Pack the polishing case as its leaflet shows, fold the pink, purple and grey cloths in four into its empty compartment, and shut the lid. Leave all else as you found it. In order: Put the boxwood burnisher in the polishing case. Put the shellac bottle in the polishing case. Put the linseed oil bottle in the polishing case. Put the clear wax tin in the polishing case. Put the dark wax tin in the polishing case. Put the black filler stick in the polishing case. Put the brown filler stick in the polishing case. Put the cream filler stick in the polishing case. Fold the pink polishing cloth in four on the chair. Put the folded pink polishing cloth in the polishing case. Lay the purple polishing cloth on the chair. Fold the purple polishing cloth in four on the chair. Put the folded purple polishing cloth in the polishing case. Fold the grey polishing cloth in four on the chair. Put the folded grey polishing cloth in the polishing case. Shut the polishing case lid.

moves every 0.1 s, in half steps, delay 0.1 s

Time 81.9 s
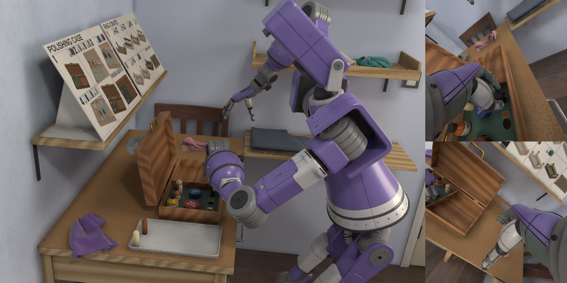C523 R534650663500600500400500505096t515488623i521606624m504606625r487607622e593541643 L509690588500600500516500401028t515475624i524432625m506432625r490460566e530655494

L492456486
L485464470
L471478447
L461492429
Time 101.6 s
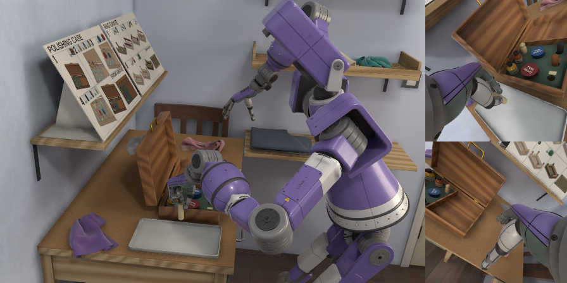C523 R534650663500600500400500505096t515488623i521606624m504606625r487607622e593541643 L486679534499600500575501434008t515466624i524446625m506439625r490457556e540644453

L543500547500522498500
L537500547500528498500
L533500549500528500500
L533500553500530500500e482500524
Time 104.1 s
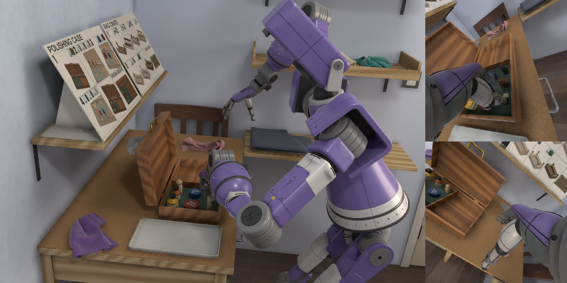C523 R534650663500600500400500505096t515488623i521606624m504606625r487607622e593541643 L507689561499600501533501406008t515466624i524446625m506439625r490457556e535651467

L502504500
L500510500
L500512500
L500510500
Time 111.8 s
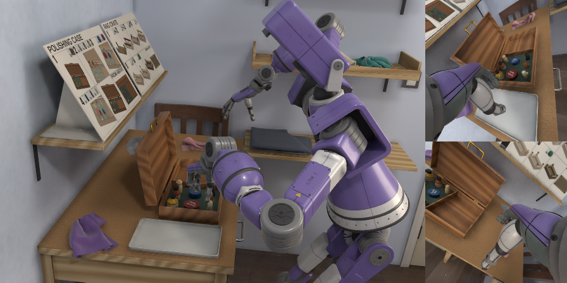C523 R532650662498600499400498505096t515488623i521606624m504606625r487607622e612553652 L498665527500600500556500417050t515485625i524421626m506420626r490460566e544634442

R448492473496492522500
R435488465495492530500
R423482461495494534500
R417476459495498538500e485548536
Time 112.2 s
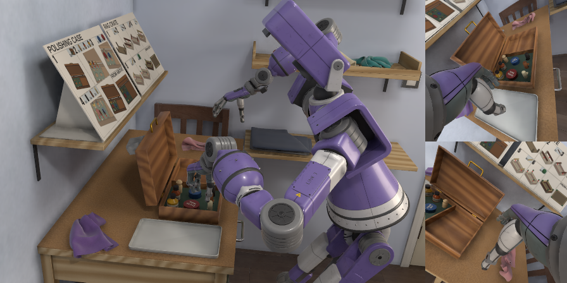C523 R518647655478597496403477499096t515488623i521606624m504606625r487607622e610560658 L498665527500600500556500417050t515485625i524421626m506420626r490460566e544634442

R415472460495502538500e487564542
R415472464499506538500e481574544
R423476469501512530500e475576540
R435484471502516520500e471580535
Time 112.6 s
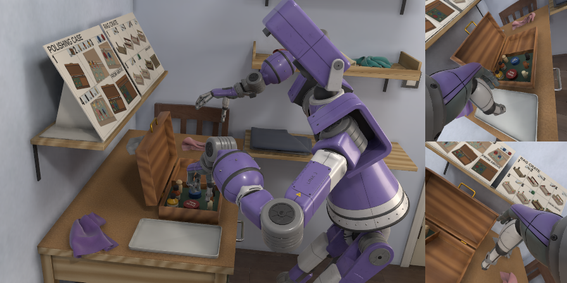C523 R498641648453588497412453504096t515488623i521606624m504606625r487607622e605574666 L498665527500600500556500417050t515485625i524421626m506420626r490460566e544634442

R447494471502518510500e467586531
R463508469502516498500e462584523
R479522462502510486500e460580517
R493530450504502474500e454580511
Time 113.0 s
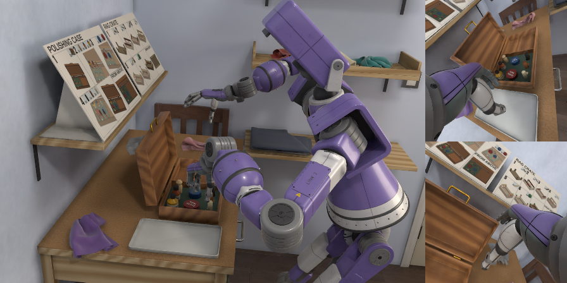C523 R490642641454589503412454513096t515488623i521606624m504606625r487607622e597592672 L498665527500600500556500417050t515485625i524421626m506420626r490460566e543634442

R507532440505494468500
R521536432503484464500
R531532427503476462500
R535524429503470466500
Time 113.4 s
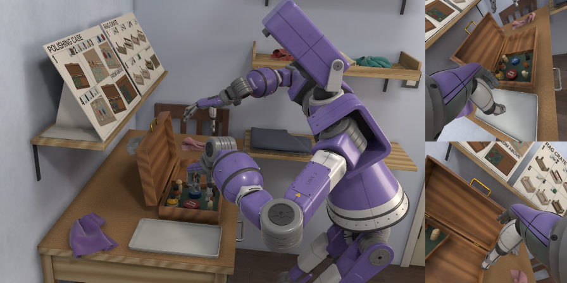C523 R494650626478598502402478503096t515488623i521606624m504606625r487607622e588608672 L498665527500600500556500417050t515485625i524421626m506420626r490460566e543634442

R535516437503468470500
R535510445502470476500
R531506455500474482500
R523502470500480486500
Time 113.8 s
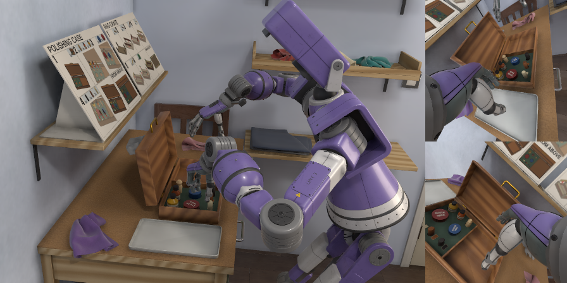C523 R502652614496600500402496481096t515488623i521606624m504606625r487607622e581615671 L498665527500600500556500417050t515485625i524421626m506420626r490460566e543634442

R512502484500488492500e490516496
R504500494
hold
hold
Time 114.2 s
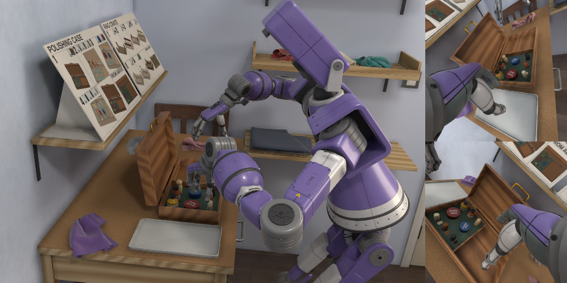C523 R504652611500600500403500476096t515488623i521606624m504606625r487607622e580617670 L498665527500600500556500417050t515485625i524421626m506420626r490460566e543634442

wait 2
B500499499
B500498498
B501496497
B501495497
B501494496
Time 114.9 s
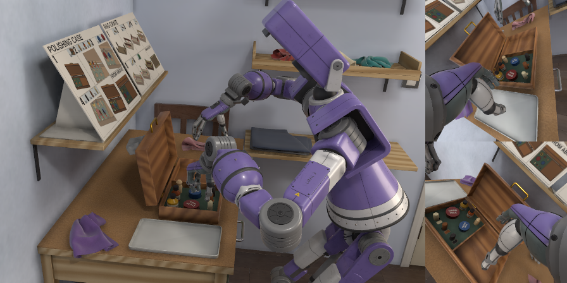C523 R504652613500600500403500476096t515488623i521606624m504606625r487607622e581617672 L498665529500600500556500417050t515485625i524421626m506420626r490460566e543634444

B501494495
B502493494
B502492493
B502491493
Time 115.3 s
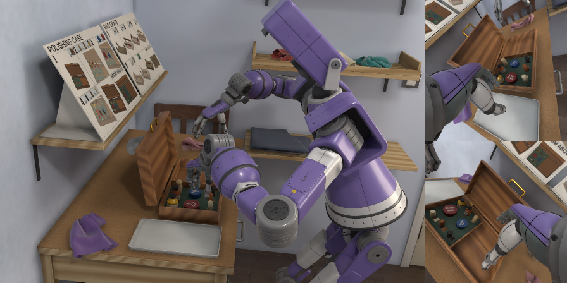C523 R505652618500600500402500478096t515488623i521606624m504606625r487607622e582617675 L497665533500600500554500416050t515485625i524421626m506420626r490460566e540634448

B502491493
B502490493
B502490492
B502490492
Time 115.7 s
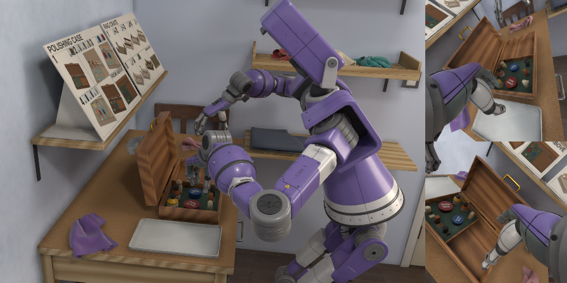C523 R506652624500600500402500480096t515488623i521606624m504606625r487607622e585617680 L496665540500600500552500415050t515485625i524421626m506420626r490460566e537634454

B502490492
B502490492
B502490492
B502490493
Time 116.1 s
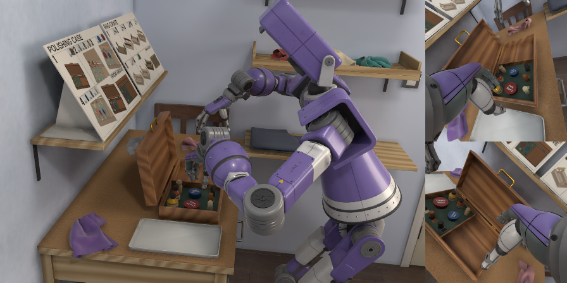C523 R507652631500600500402500483096t515488623i521606624m504606625r487607622e587617685 L495665547500600500550500414050t515485625i524421626m506420626r490460566e534634460

B502491493
B502492493
B502493494
B501493495
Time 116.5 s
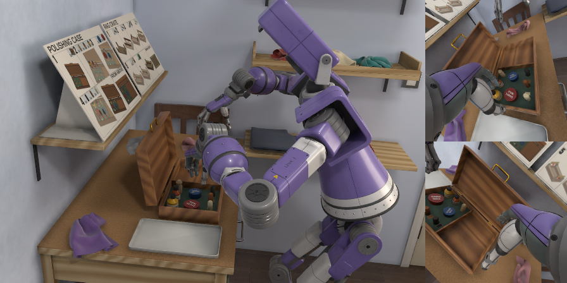C523 R508652637500600500401500485096t515488623i521606624m504606625r487607622e590617689 L495665554500600500548500413050t515485625i524421626m506420626r490460566e532634465

B501494496
B501495496
B501496497
B501497498
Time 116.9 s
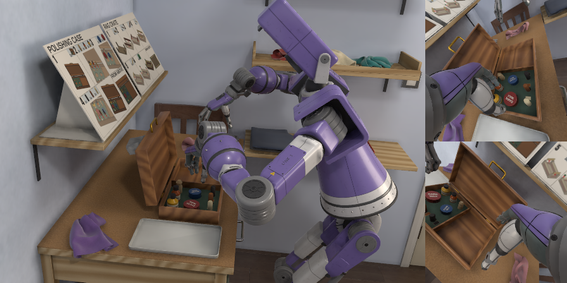C523 R509652641500600500401500486096t515488623i521606624m504606625r487607622e591617692 L495665558500600500547500412050t515485625i524421626m506420626r490460566e531634468

hold
hold
hold
hold
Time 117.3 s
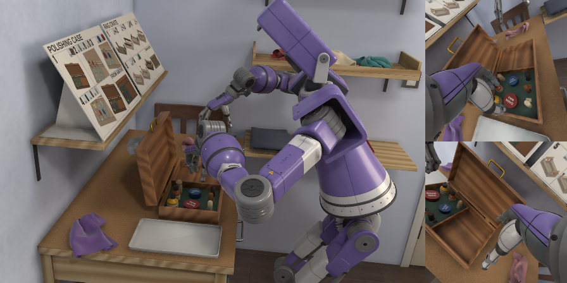C523 R509652642500600500401500486096t515488623i521606624m504606625r487607622e591617692 L494665558500600500547500412050t515485625i524421626m506420626r490460566e531634469

hold
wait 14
E488505
E469512
E458517
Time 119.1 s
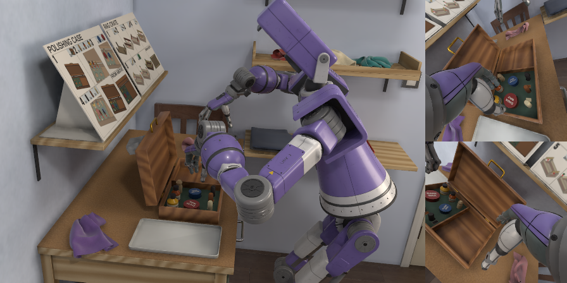C523 R509652642500600500401500486096t515488623i521606624m504606625r487607622e591617692 L494665558500600500547500412050t515485625i524421626m506420626r490460566e531634469

E464515
hold
hold
hold
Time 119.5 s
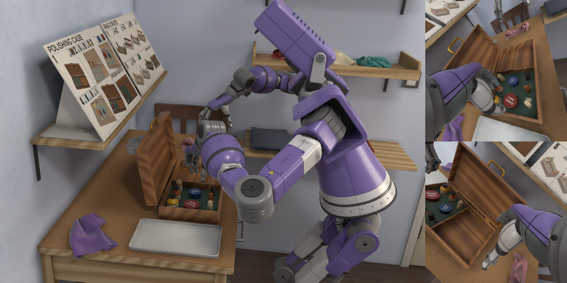C523 R509652642500600500401500486096t515488623i521606624m504606625r487607622e591617692 L494665558500600500547500412050t515485625i524421626m506420626r490460566e531634469

hold
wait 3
E488494
E463483
E429469
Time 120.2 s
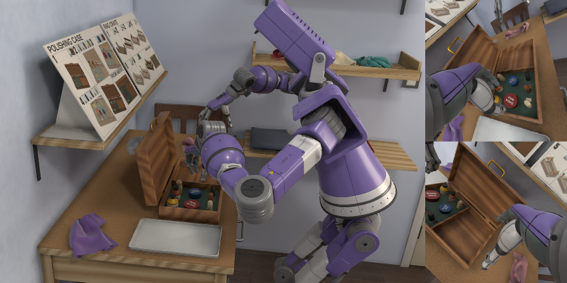C523 R509652642500600500401500486096t515488623i521606624m504606625r487607622e591617692 L494665558500600500547500412050t515485625i524421626m506420626r490460566e531634469

E397455
E373445
E360439
E361440
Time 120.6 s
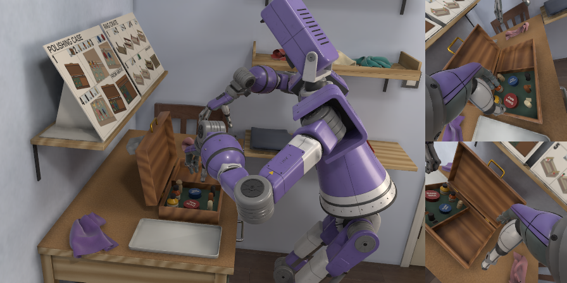C523 R509652642500600500401500486096t515488623i521606624m504606625r487607622e591617692 L494665558500600500547500412050t515485625i524421626m506420626r490460566e531634469

E374445
E399456
E433471
hold
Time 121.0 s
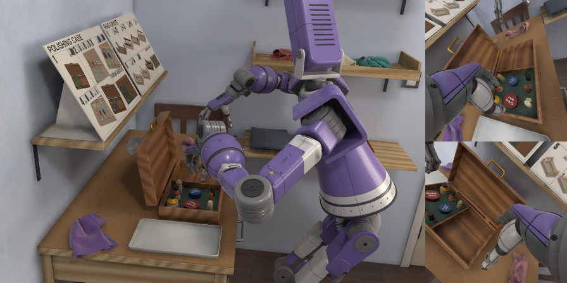C523 R509652642500600500401500486096t515488623i521606624m504606625r487607622e591617692 L494665558500600500547500412050t515485625i524421626m506420626r490460566e531634469

hold
hold
hold
hold
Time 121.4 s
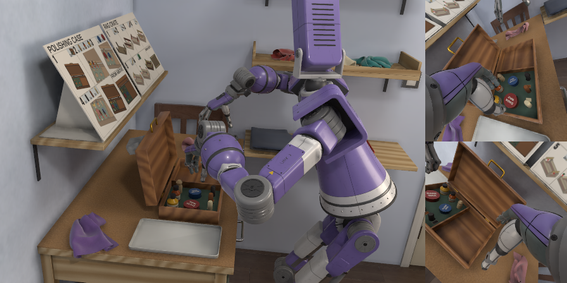C523 R509652642500600500401500486096t515488623i521606624m504606625r487607622e591617692 L494665558500600500547500412050t515485625i524421626m506420626r490460566e531634469

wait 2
R497504497500500502500t500501500i500499500m500499500r500499500
R493508496499498504500t500502501i500498501m500497500r500497500
R487516493498498508500t500508502i500495501m500495500r500497500
R484524490497498512500t500505501i500495501m500498500
